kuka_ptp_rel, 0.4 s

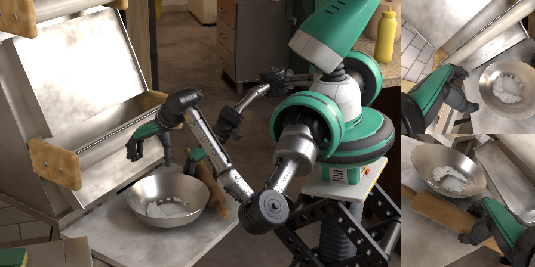R joints 83 9 -91 103 -130 61 -123, 374 201 887, -10 10 -99, 68 73 1, 50, tips 15 9 124, 21 74 125, 4 75 125, -12 75 122, -27 74 109. L joints -10 67 59 119 79 -98 9, 375 464 1097, 0 0 -100, -100 0 0, 74, tips 15 -2 124, 21 -91 126, 4 -92 125, -12 -92 122, -28 -94 108. Torso joints 238. Camera -403 1542 1842, 45 -77 -45, -86 -50 0

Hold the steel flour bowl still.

R: PTP_REL {A1 0.39, A2 0.82, A3 0.20, A4 2.36, A5 -0.55, A6 0.86, A7 1.15}
R: GRIP(33.5)
R: SET_thumb({thumb_x 0.9, thumb_y 14.4, thumb_z -4.1})
R: SET_index({index_x -0.8, index_y -8.7, index_z -1.6})
R: SET_middle({middle_x -0.1, middle_y -5.5, middle_z -0.9})
R: SET_ring({ring_x 0.0, ring_y -3.1, ring_z -1.0})
R: SET_little({little_x 0.0, little_y 1.2, little_z 0.0})
L: PTP_REL {A1 -0.41, A2 0.02, A3 -0.38, A4 0.16, A5 -1.35, A6 -0.26, A7 2.86}
L: GRIP(55.2)
L: SET_thumb({thumb_x 0.0, thumb_y -12.7, thumb_z 0.0})
L: SET_index({index_x 0.0, index_y 10.9, index_z 0.0})
L: SET_middle({middle_x 0.0, middle_y 11.8, middle_z 0.0})
L: SET_ring({ring_x 0.0, ring_y 11.8, ring_z 0.0})
L: SET_little({little_x 1.0, little_y 11.0, little_z 1.9})
